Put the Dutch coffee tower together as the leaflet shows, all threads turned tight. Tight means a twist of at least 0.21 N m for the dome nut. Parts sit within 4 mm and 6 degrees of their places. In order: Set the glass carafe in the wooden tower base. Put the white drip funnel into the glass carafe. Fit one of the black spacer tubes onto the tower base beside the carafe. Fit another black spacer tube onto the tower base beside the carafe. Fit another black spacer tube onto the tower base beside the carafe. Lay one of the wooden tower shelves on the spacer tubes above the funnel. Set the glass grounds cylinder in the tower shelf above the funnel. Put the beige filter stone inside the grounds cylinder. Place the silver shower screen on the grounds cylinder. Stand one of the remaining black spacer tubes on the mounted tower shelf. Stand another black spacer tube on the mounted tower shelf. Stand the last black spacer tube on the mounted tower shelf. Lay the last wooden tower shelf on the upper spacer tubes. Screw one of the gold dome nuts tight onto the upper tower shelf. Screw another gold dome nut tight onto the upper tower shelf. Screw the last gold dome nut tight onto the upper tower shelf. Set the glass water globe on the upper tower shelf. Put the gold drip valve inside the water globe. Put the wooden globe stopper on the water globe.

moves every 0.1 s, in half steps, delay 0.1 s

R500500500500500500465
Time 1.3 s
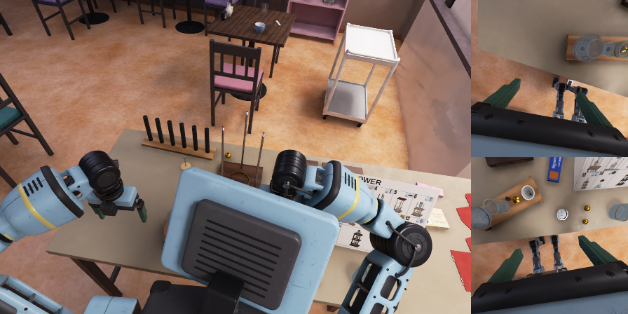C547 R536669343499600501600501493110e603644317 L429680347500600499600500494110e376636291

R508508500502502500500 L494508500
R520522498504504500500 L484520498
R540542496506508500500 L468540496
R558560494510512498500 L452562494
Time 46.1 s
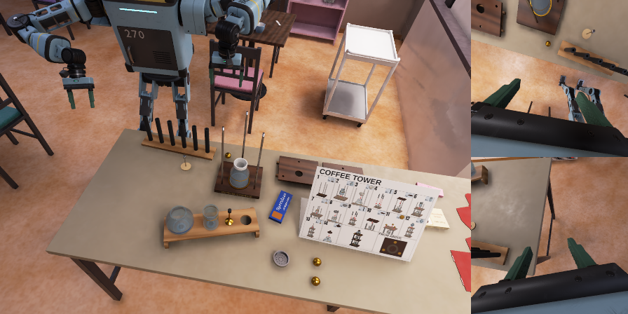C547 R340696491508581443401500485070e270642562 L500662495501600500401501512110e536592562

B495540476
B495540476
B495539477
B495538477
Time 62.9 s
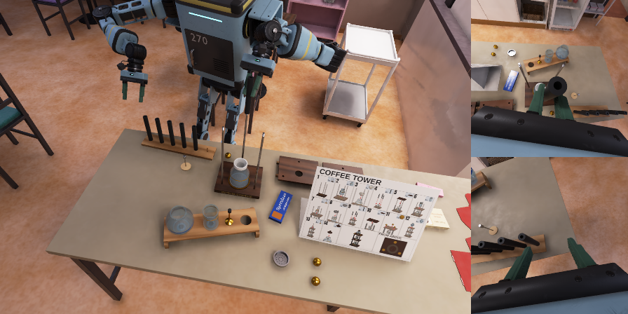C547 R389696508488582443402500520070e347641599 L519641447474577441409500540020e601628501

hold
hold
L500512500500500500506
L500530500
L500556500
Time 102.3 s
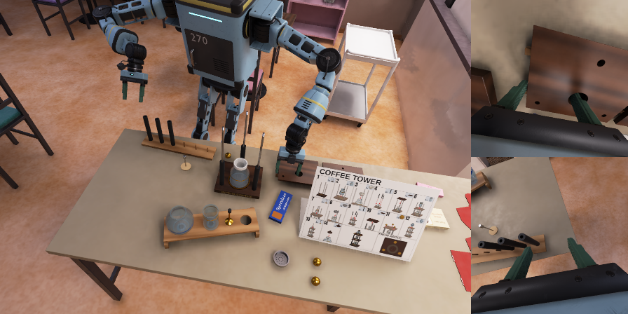C547 R389696508488582443402500520070e347641599 L575746447497598479599500485077e603635503

hold
L500496500
L500490500
L500480500500500500490
L502468500
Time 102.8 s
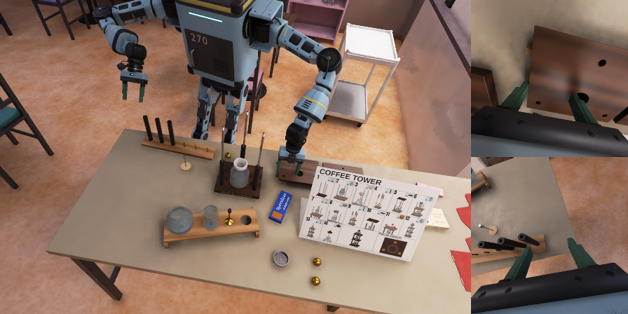C547 R389696508488582443402500520070e347641599 L575745447497598479599500485076e603635504

L500466500
L500476500
L500486500
L500494500
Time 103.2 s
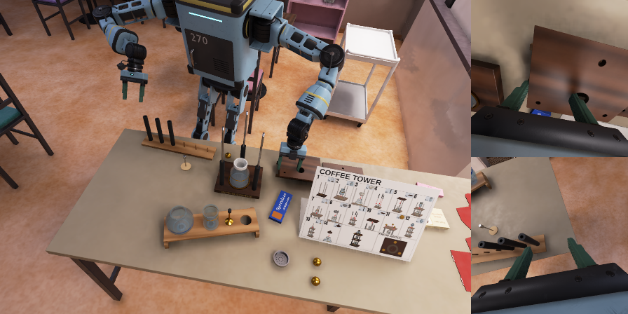C547 R389696508488581443402500520070e347641599 L575739447497598479599500485075e606633507

L500498500
hold
hold
L504486502
L510468504500498498500
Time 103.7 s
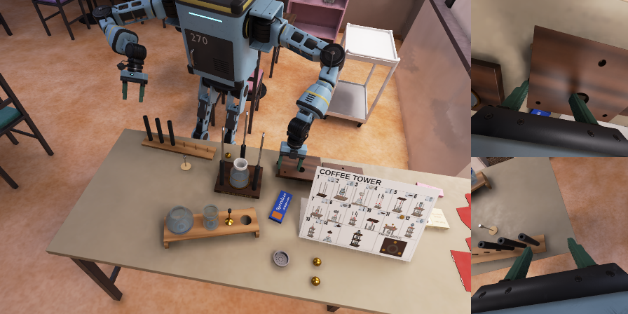C547 R389696508488582443402500520070e347641599 L575739447497598479599500485075e606633507

L518440506500496498500
L526418510500496500500
L530406510500494500500
L530402512502494500500
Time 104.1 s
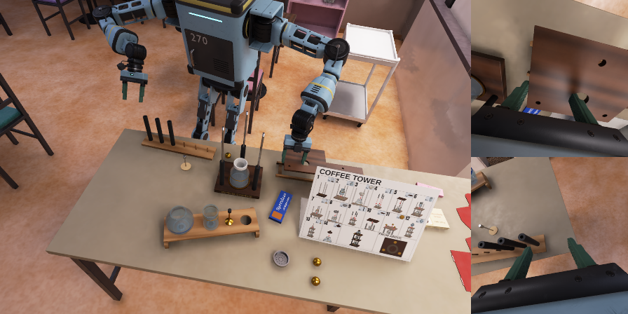C547 R389696508488582443402500520070e347641599 L579726449497598479599500487075e612630515

L530402512502494500500
L530400512500494500500e524500556
L530400512500494498500
L532402512500494498500
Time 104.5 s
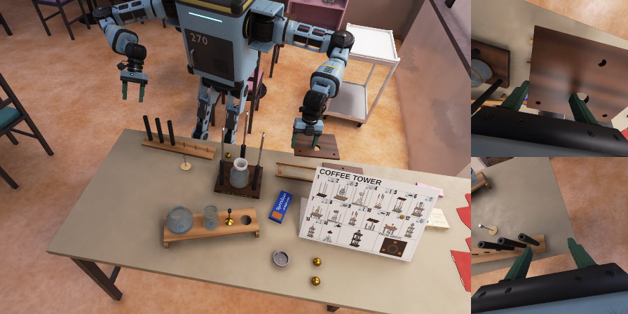C547 R389696508488582443402500520070e347641599 L585704451498598479600500492075e619628528

L530402512502494500500
L530400510502494500500
L530400510500494500500e504504516
L530400512500494500500e502506510
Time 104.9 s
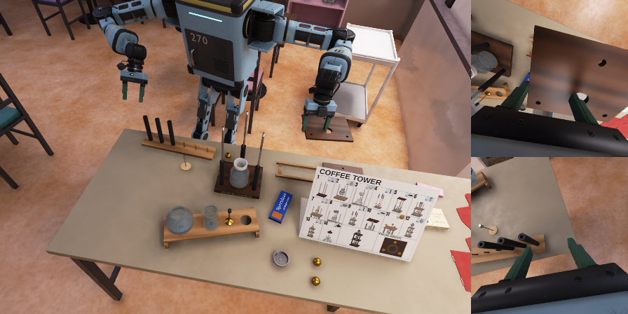C547 R389696508488582443402500520070e347641599 L592683454499598479600500497075e621628536

L530400512500494498500e500502500
L530400510502494498500
L528404508500494500500
L524414508500496500500
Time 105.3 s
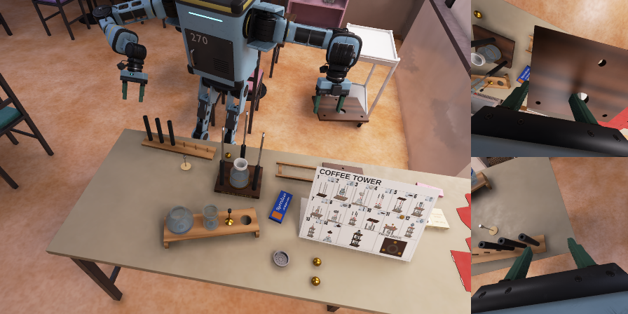C547 R389696508488581443402500520070e347641599 L598660456500598479600500502075e621628537

L518434508500496500500
L512458504
L506482500
hold
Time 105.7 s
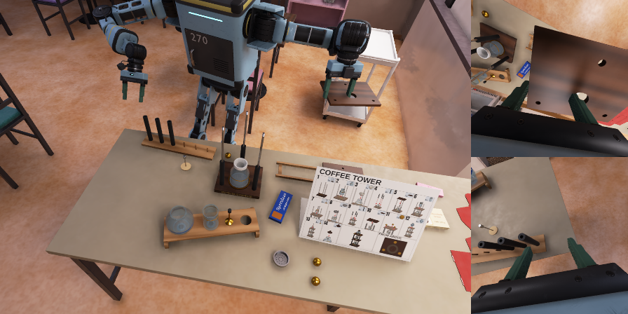C547 R389696508488582443402500520070e348641599 L603646458500598479600501505075e621627535

hold
hold
B501498499
B503493496
B505488493
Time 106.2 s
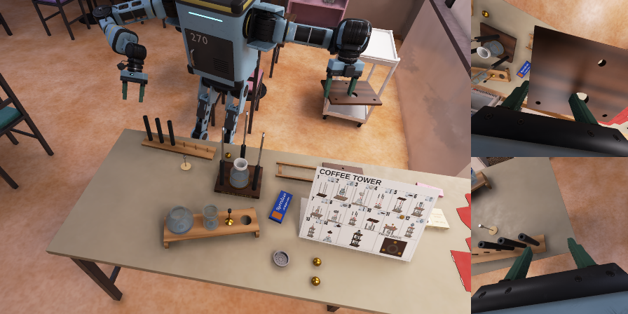C547 R389696508488582443402500521070e347641599 L603645457501598479600500505075e620627535

B507484491
B509479489
B510475487
B511472484
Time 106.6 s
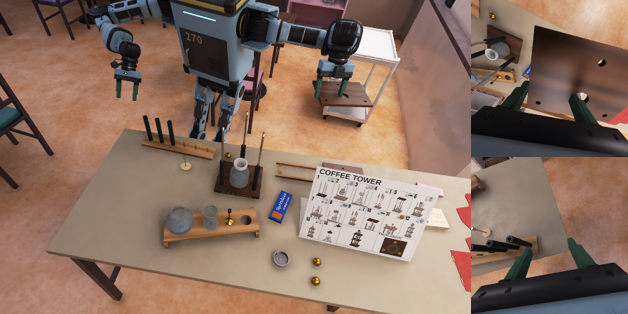C547 R379696511486582444403500523070e340641603 L592645455500598479600500502075e611627532

B513470483
B514467482
B514465481
L498498502 B515464480
